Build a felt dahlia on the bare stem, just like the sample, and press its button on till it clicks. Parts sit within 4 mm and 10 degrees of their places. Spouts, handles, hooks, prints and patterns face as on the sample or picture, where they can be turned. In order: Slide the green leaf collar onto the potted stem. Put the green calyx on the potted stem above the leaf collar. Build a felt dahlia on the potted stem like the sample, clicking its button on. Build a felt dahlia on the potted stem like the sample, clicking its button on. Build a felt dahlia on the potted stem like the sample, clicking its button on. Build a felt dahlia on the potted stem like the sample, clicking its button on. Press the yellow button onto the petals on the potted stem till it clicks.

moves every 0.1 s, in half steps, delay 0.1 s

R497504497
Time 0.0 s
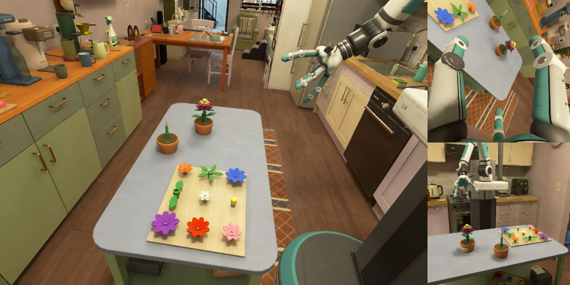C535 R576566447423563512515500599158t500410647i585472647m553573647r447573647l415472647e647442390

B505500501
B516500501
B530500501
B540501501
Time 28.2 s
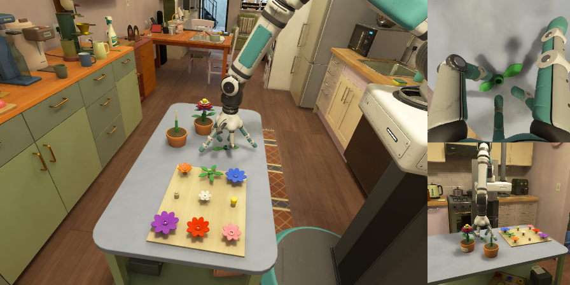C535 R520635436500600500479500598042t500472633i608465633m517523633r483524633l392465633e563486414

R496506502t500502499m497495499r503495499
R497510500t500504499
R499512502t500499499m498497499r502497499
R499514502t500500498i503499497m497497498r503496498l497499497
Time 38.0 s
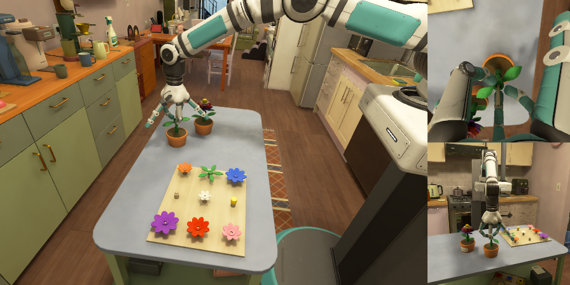C535 R469613441500600500462500593022t500481632i612463629m511515633r489515632l387463629e552507410

R496508505
R493508505
R493508502
R493506499
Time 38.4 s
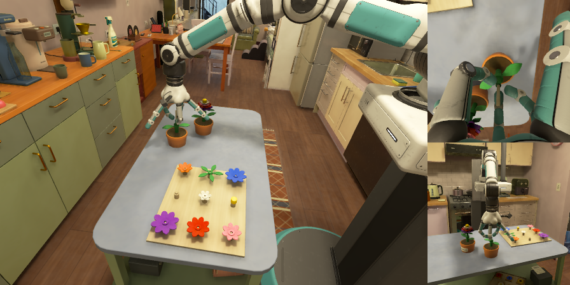C535 R469614442500600500462500593022t500481632i612463629m511515633r489515632l387463629e552508410

hold
R496504502
R497504503
hold
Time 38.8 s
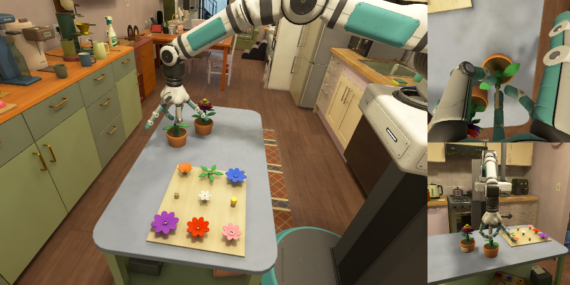C535 R469614441500600500462500592022t500481632i612463629m511515633r489515632l387463629e552508410

hold
hold
hold
hold
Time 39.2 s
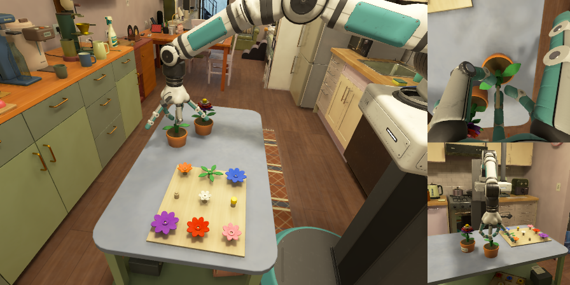C535 R469614442500600500462500593022t500481632i612463629m511515633r489515632l387463629e552508410

R496498502
R496490502
R496486502
R497488503
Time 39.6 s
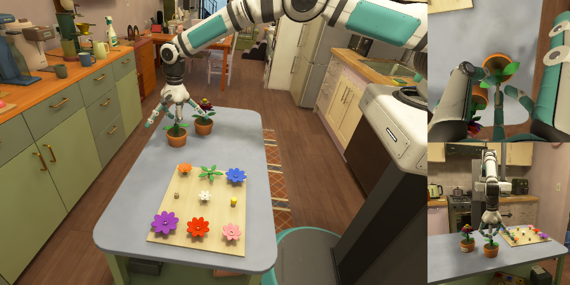C535 R469612442500600500462500593022t500481632i612463629m511515633r489515632l387463629e552506410

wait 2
R496504502
hold
Rt500500501r499500501l501500501
Rt500492507i497501503m505507507r495507507l504501504
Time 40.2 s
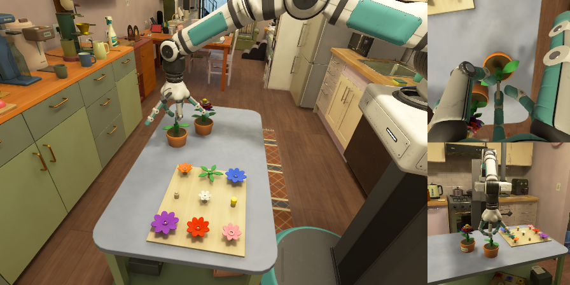C535 R469611442500600500462500593022t500481633i612463629m511515633r489515632l387463629e552506410

Rt500472516i488504509m518525516r482525516l513504510
Rt500445516i479507515m533545516r468545516l521507515
Rt500442507i477508514m534546508r466546508l523508514
Ri483506509m524533499r476533499l517506509
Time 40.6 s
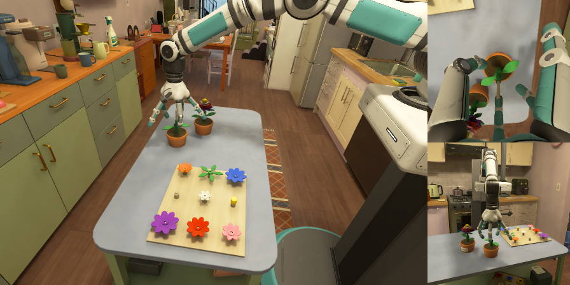C535 R469611442500600500462500593118t500431651i595469642m539554651r461554651l405469642e552506410

Rt500479495m514519495r486519495
Rt500491498m507509497r493509497
hold
hold
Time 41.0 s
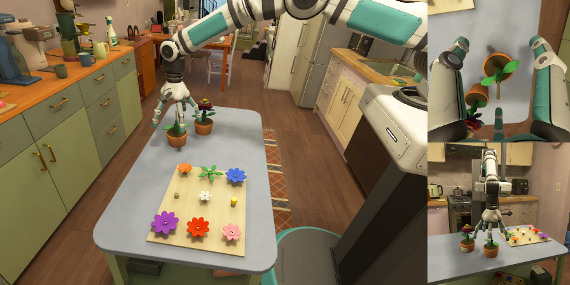C535 R469611442500600500462500593158t500410647i586472646m553572647r447572647l414472647e552506410

hold
R496492502t500503500i498501500m499498500r501499500l502500500
R496478502t500506500i494502500m497495500r504496500l505501500
R497462500t500509500i492502500m495493500r505493500l508502500
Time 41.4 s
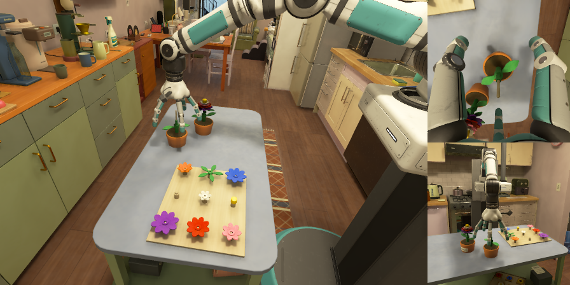C535 R469609442500600500462500593158t500411647i584473647m552571647r447572647l416473647e552505410

R500452497500498500500t500510500i491503500m494492500r506492500l509503500
R505444491t500509500i490503500m494492500r506491500l510504500
R509444486500496500500t500507500i490503500m494492500r506491500l510504500
R512454482499494502500t500506500i489503500m493491500r507491500l510504500
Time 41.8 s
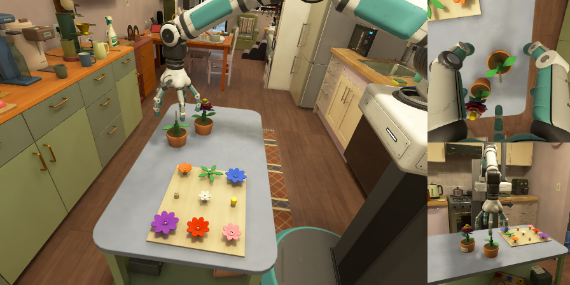C535 R471597440500600500461499592137t500423647i573476647m545562647r455562647l427476647e555497408

R515468479499494502500t500505500i489504500m493491500r507491500l510503500
R516484474500492503500t500506500i489504500m493491500r507491500l511503500
R520496470500490503500t500507500i489504500m493491500r507491500l511503500
R524502465500490503500t500508500i489503500m493491500r507491500l511503500
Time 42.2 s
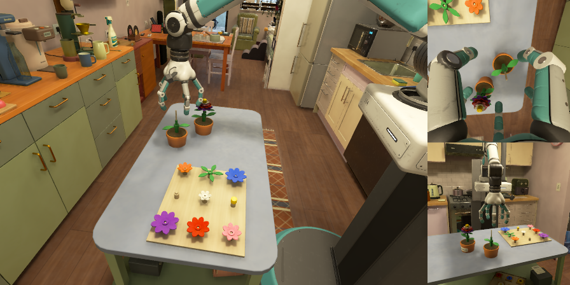C535 R475591434497600500456498590115t500431647i560481647m537551647r463551647l440480647e559486405

R526504465500490503500t500508500i489503500m493491500r507491500l511504500
R528504463502490501500t500509500i489504500m493490500r507490500l511504500
R527502460502490501500t500509500i489504500m493490500r507490500l511504500
R530502457500490503500t500509500i488504500m493490500r507490500l511504500
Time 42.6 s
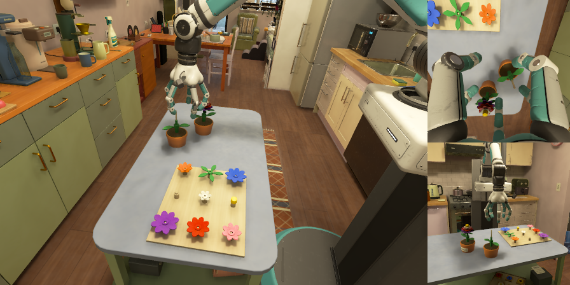C535 R482591424495600501448496585086t500442647i546485647m528539647r472539647l454485647e564476400

R531504459499490502500t500509500i488504500m493490500r507490500l511504500
R531504459499490502500t500510500i488504500m493490500r507490500l511504500
R531504456500490503500t500511500i495502500m497495500r503495500l507502500
R533504457500490503500t500511500i495502500m497495500r503495500l506502500
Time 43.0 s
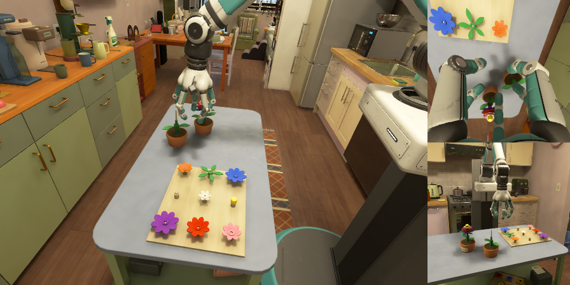C535 R488591416493600501443495582063t500453647i534489647m521529647r479529647l465489647e568470396

R533502457500490503500t500511500i497501500m498497500r502497500l505501500
R530502460500490503500t500507500
R530504460500488503500t500507500
R529512462502488501500t500504498i496501498m497496498r503496498l504501498
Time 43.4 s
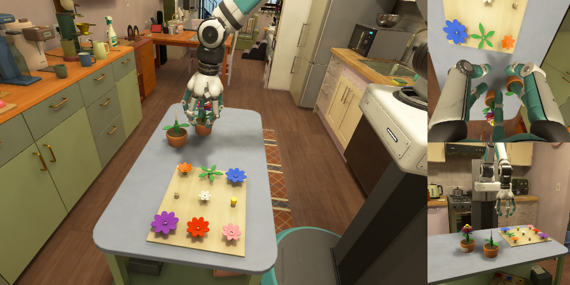C535 R495591406490600501436493577050t500465647i530490647m519526647r481526647l470490647e573464391

R526520465502490501500t500504500i499500500m499500500r501500500l500500499
R524540465500490503500t500502500
R523556469500490503500
R520568472500492503500
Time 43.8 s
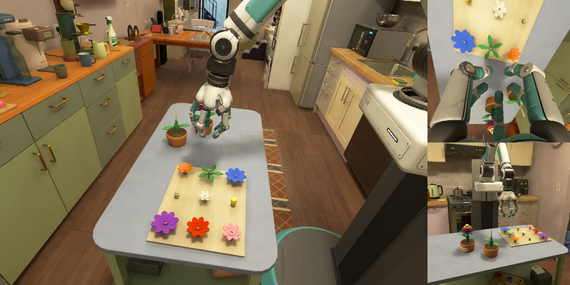C535 R502597397488599502430491571045t500469647i529491647m518525647r483525647l471490646e575461388

R517574476500494503500r499500500
R515574481502494501500
R511568486500496500500
R506552489499498502500
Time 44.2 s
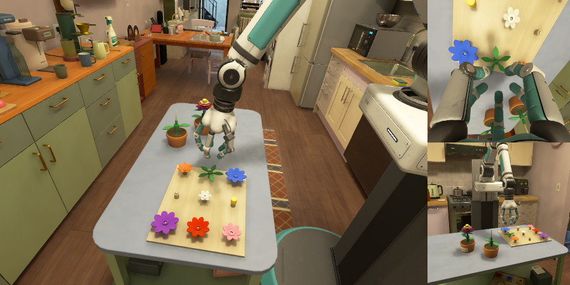C535 R506613392487599502427489567046t500469647i529491647m518525647r482525647l470490646e568468386

R504534495
R501518498500498500500
hold
hold
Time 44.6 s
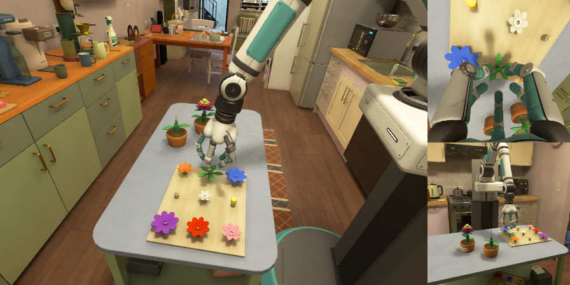C535 R507618391486599502426489567046t500469647i529491647m518525647r482525647l470490646e566470385

R497502503
hold
hold
hold
R500502503
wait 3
R496510502500500497500
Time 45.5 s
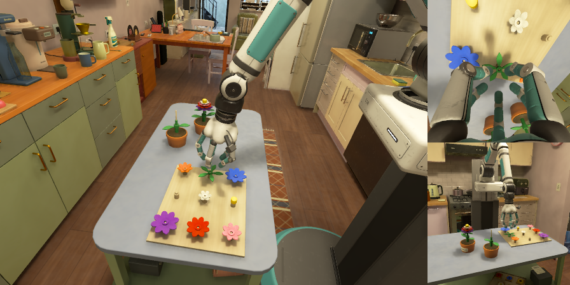C535 R507617391486599502426489567046t500469647i529491647m518525647r482525647l470490646e566470385

R493518502499502494500
R492528501498502490500
R492536501499500489500
R490542502499500489500
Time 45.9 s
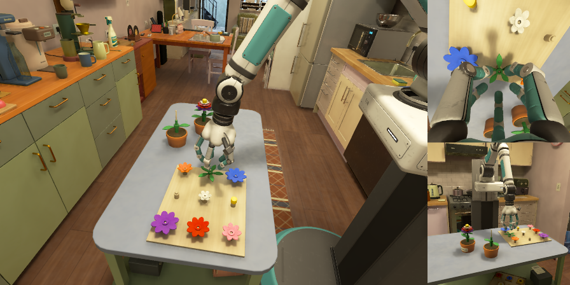C535 R506620390490600501426492567046t500469647i529491647m518525647r482525647l470490646e563474386

R489544501499500489500
R492542501499500489500
R494540501
R496530502500500497500
